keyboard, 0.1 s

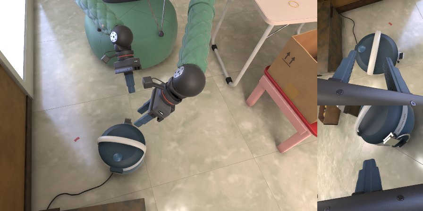R -72 737 517, 20 63 -75, -70 63 34, 0. L -28 634 341, -64 75 -14, 13 28 95, 49. Camera 994, 4 85 52, 100 -5 0

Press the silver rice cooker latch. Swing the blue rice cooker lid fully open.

R> f1 L> f1
